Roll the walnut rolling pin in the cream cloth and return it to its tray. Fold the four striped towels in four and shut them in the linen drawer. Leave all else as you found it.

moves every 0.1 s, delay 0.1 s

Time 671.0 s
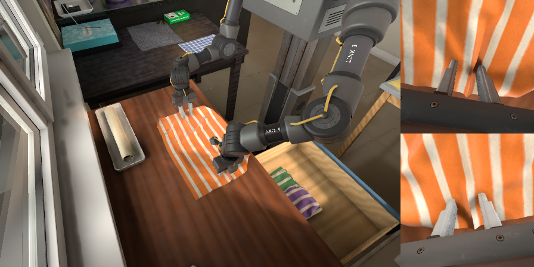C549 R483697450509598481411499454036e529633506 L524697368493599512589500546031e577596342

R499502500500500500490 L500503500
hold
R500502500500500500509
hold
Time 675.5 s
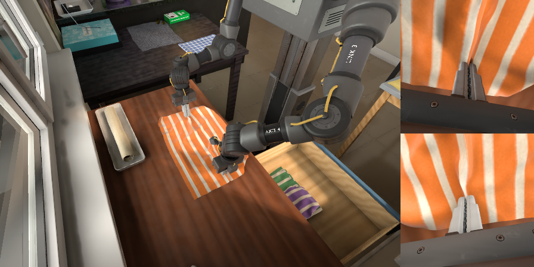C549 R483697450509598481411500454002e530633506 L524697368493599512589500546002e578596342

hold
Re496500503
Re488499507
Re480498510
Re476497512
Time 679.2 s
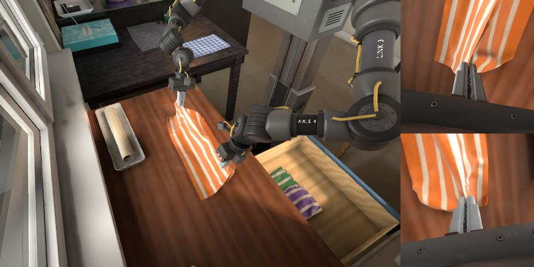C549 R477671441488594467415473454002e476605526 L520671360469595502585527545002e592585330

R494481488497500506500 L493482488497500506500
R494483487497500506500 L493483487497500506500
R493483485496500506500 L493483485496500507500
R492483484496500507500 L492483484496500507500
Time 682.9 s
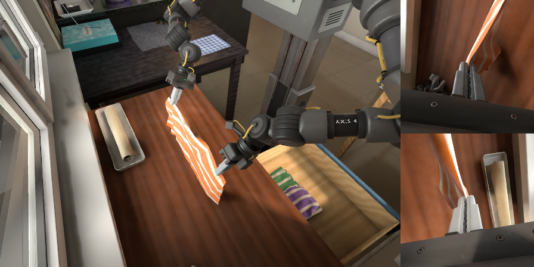C549 R472655425462580454427444461002e474603519 L515655342444582488573556539002e608577324

R518514509499499502500 L519514506499500502500
R518514509499499502500 L519514507499500502500
R518514509498500503500 L518515508499500502500
R519514509498500503500 L518515509498500503500
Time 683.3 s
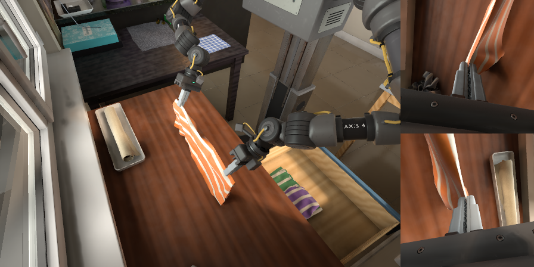C549 R479661429461579453429441461002e476605524 L523661345442580487572558538002e615580325

R519515510498500503500 L519516510498500504500
R520517510498500503500 L520517511498500504500
R520518510498500503500 L520518511498500504500
R520518510498500503500 L520518511498500504500
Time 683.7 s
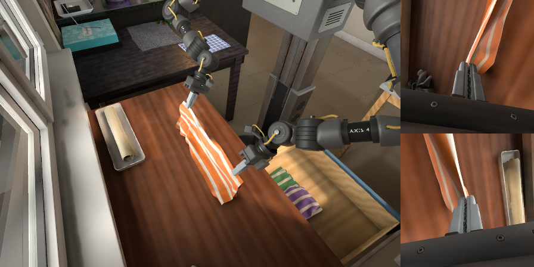C549 R487668433457576451432437463002e473601524 L530668349438577485569562537002e622584328

R519518511498500503500e492483456 L520518510498500504500
R519519512498500504500 L519518510498500504500
R516518511498500504500 L517518509498499504500
R516518510499501504500e519514470 L517518510498500503500
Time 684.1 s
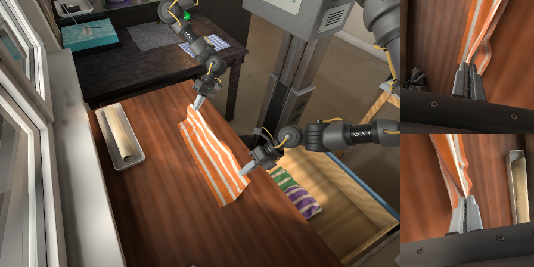C549 R494674436454573449434434464002e470595507 L537674353435574483566566535002e629589331

R515518509499501503500e529536497 L516518510498500503500
R516520512498501503500e534544509 L515517510498500504500e505514510
R514519511497500504500e533537505 L515517510498500504500
R514518509498500505500e532532504 L514516509498500504500
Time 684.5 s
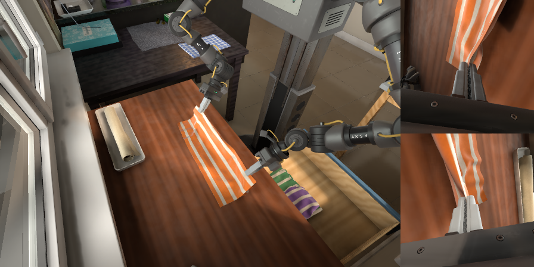C549 R500681440451570448437431466002e479604502 L544681356432571481563570534002e632595336

R514516507498500504500e529528507 L513516507498500503500
R513515507498500504500e528526511 L512515507498500503500
R512514508498500504500e527524515 L512514507498499503500
R512513509498500503500e527523521 L512512508498499504500
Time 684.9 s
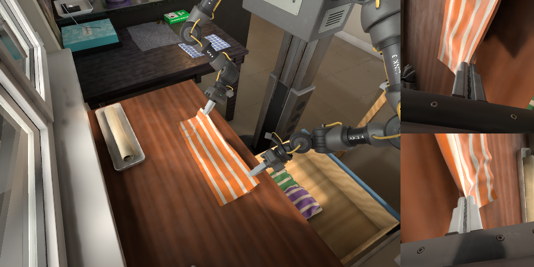C549 R506688443447565446441426467002e490616505 L549688360428566479559574532002e633600340

R512512508498500503500e527522524 L512511508498500504500
R510510507498501503500e526519523 L511510507498500503500
R509508505498500503500e523515518 L509508505498500503500
R506506504499500503510e517510514 L506506503499500502510
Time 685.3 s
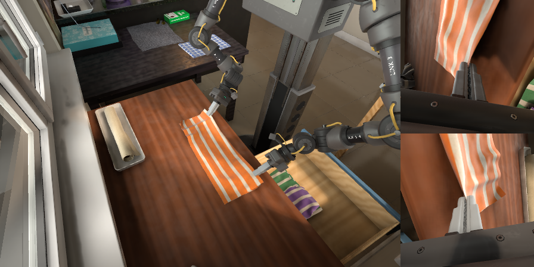C549 R510693446445562444444423470002e500624513 L554693363425563477556577530002e635605345

R503503502499500502507 L503503501499500501506
hold
R500500500
hold
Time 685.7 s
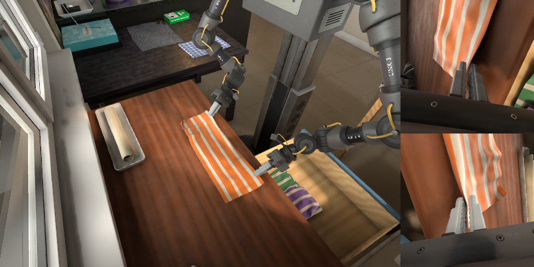C549 R512694447443560444446421471008e505627517 L555694363424561477555579529006e636606347

R500500500
R500500500500500500505 L500500500500500500507
hold
hold
hold
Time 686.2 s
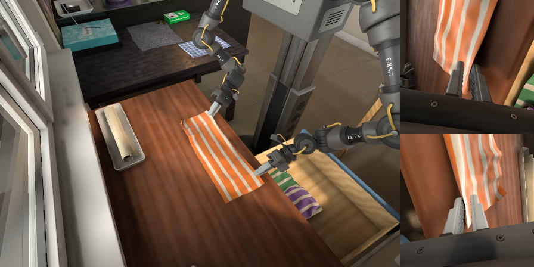C549 R512694447443560444446421471013e505627517 L555694363424561477555579529013e636607347

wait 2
R501499501 L501499501
R504496504e507505514 L505496502
R507493507e514508527 L510492503
R509491510e518509531 L513490504
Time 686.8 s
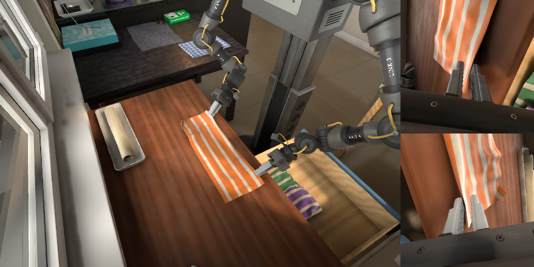C549 R513693448443560444446421470013e506627518 L556693364425561477555578529013e637606347

R510489510e519507528 L513490504
R510490510e519506526 L512490504
R508491508e517505522 L511491504
R505494506e511503514 L508494502
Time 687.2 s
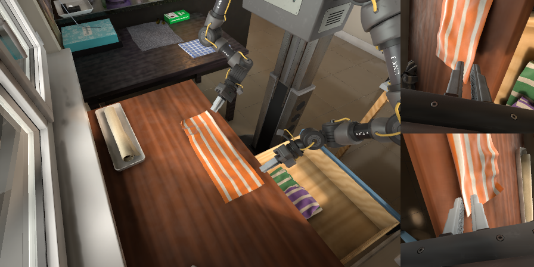C549 R516689452444560444446421470013e513630530 L561689365425561477555578529013e640604346

Re505501506
hold
hold
R498498500500500499503 L498497501499503499507
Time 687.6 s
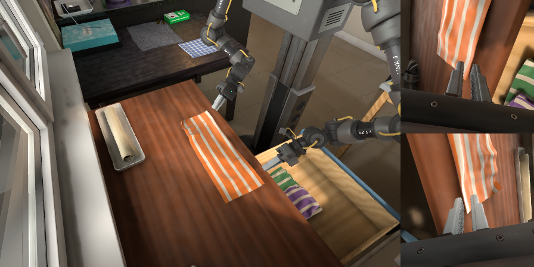C549 R517688453443560444446421470013e516631534 L563688366424561477555578529013e642603346

R497496502501500499507e499499507 L497494502497506497513
R495493504502500498500e500499513 L495490503496509495500
R493490506502500497505e501499518 L493487505495510494507
R491487506502500497500e500497519 L492485507495511493500
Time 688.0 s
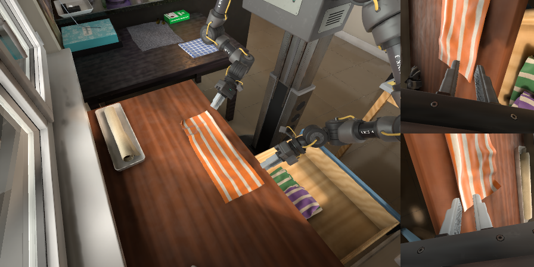C549 R516686454445562445444423469023e516631536 L561685367426564481561577521032e641600343

R490486507502501497503e501496519 L491486508495511493507
R489486507501501497500e501496518 L490489508494512493500
R488486507501500497504e501496519 L489492509494512493504
R488487506502500497500e501496518 L488496509494512493500
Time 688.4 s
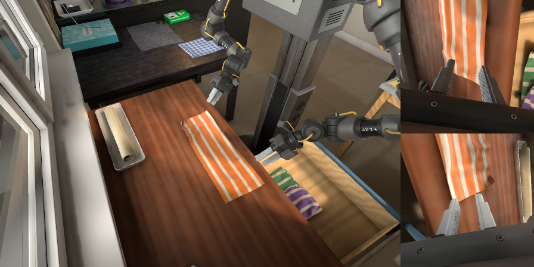C549 R512680456447566447440426468030e516629544 L558680370430570487570571504044e639595338

R488489506502500497500e502496515 L486498509494512492505
R488491505502500498500e499496512 L485500511494513492500
R487493505501501498500e496496510 L483500512494513492504
R486493504501501498500 L481500513494513492500
